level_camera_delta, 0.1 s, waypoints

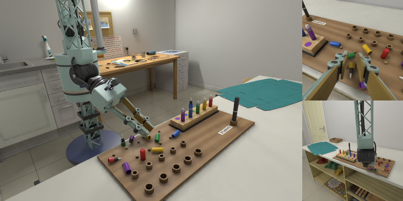R -41 376 611, 72 61 -34, -51 12 -85, 27. Base. Camera 440, -2 39 92, 100 5 0

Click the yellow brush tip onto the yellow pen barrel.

R499519500500500500500 B500500500
